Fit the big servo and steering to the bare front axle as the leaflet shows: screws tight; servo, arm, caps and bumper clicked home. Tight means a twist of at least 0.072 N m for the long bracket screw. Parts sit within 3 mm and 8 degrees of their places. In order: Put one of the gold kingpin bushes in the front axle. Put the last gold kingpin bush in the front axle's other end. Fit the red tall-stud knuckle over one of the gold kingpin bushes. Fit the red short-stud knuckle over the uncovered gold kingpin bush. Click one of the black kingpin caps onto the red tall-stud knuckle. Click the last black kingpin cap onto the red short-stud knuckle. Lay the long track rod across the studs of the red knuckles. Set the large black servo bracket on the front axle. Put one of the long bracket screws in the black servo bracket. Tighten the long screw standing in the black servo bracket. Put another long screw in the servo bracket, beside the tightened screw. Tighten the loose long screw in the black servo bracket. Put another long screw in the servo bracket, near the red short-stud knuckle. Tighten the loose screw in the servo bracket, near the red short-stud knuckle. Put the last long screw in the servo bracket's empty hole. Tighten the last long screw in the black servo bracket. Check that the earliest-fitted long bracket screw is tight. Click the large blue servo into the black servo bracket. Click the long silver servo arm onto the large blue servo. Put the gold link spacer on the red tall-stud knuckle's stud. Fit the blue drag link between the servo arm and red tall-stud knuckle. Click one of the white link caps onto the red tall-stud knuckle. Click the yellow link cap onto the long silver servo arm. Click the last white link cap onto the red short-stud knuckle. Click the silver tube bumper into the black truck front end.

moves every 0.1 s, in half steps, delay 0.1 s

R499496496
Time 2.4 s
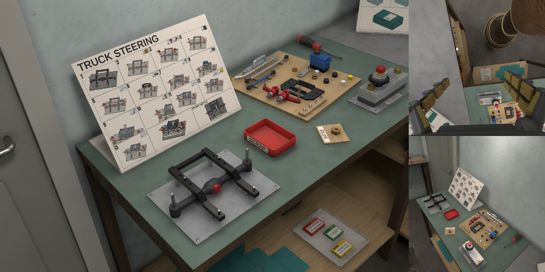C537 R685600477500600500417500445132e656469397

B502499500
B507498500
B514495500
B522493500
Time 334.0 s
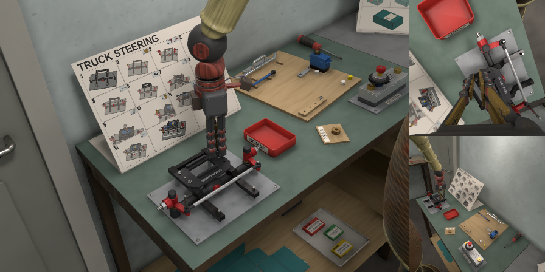C537 R493665454500600500523500403012e549509433

hold
hold
R504496501
R504494501
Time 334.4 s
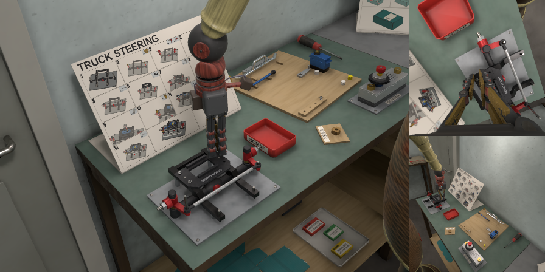C537 R493665454500600500523500403012e550509433

hold
hold
hold
R503498501500452500500
R500498506500402500500
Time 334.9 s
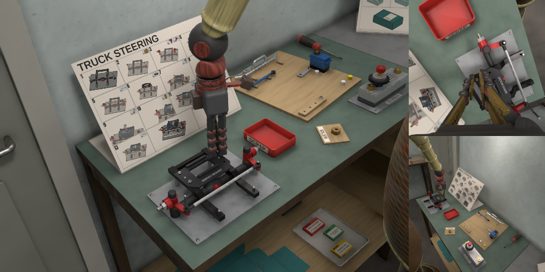C537 R493665454500600500523500403012e550509433

R498496507500382500500
R497496505500380500500
R499496503500380500500
R498496501500380500500
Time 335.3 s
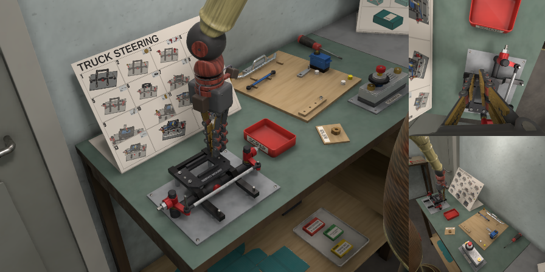C537 R492665456500600500590500456012e549509434

R496496499498382501500
R496498499498382501500
R495498497501382502500
R497496497501388502495
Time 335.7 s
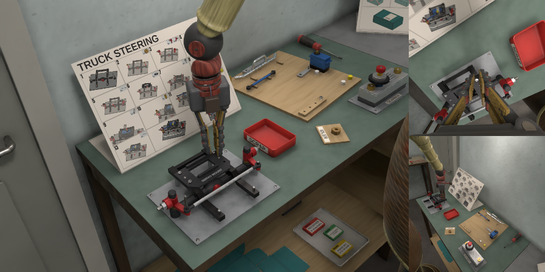C537 R491665456501600500595500530012e549510434

R501496496500428500500
R504496499500482500500
R506496500500544500500
R508496504501592502500
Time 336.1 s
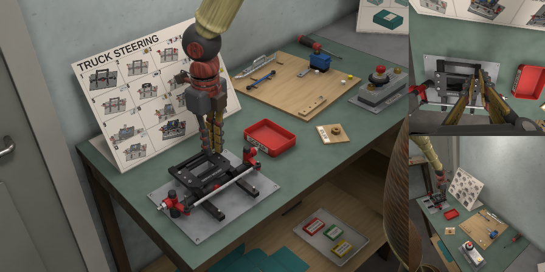C537 R491665455500600500571500570012e548510434

R509496503500614500500
R511496503500620500500
R511496501500620500500
R510496499502620499500
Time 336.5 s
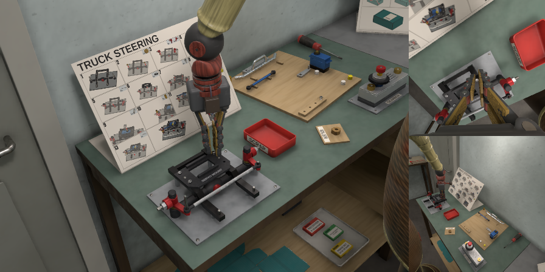C537 R491665456500600500600500507008e549510434

R510496497501620497500
R509496495499618498500
R508496493500618500500
R506496494500612500505
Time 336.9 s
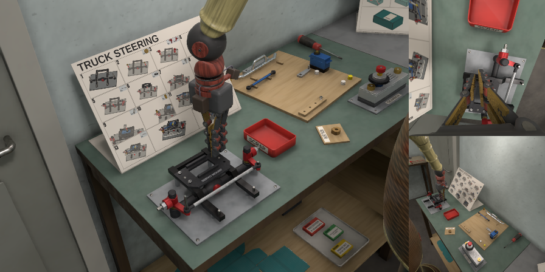C537 R493665455500600500570500429008e549509434

R505496494500572500500
R504496499500520500500
R503496501500456500500
R501496504500408500500
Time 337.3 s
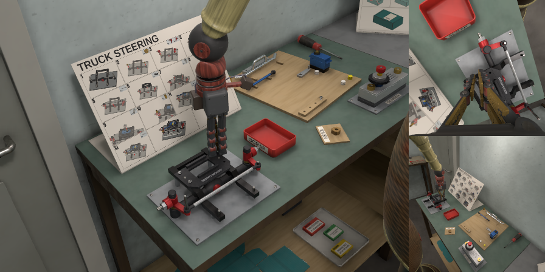C537 R493665455500600500525500403010e550509433

R497496505500384500500
R497496505500380500500
R497496503500380500500
R496496501500382500500
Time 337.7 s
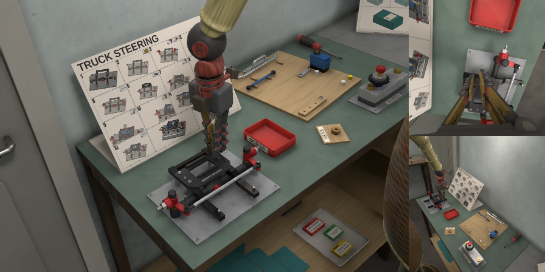C537 R493665456500600500585500447013e549509434

R496496499500382500500
R496496499498380501500
R497496499498380501500
R497496497500390500495
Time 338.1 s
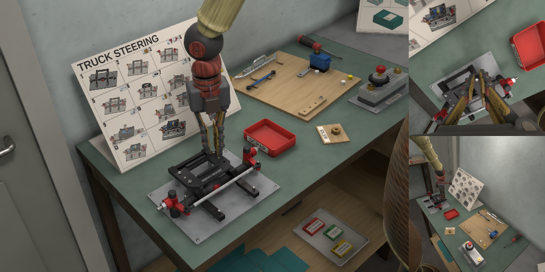C537 R491665456500600500595500530013e549510434

R499498496501430502500
R501498497501482502500
R507496502500544500500
R509494503500592500500
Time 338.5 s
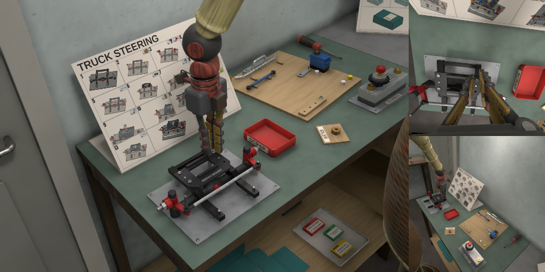C537 R490665455500600500568500573013e548510434

R509496503500614500500
R511496501500618500500
R510496499500618500500
R510496497502618499497
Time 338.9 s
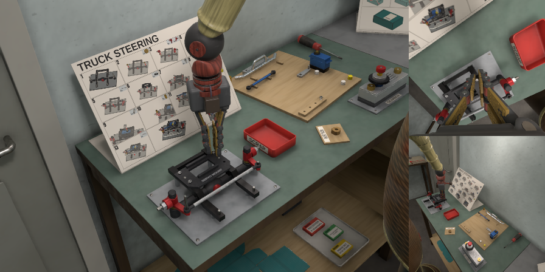C537 R491665456500600500600500507008e549510434

R509496495501618497500
R509496495499620498500
R508496493500620500500
R506496494500612500505
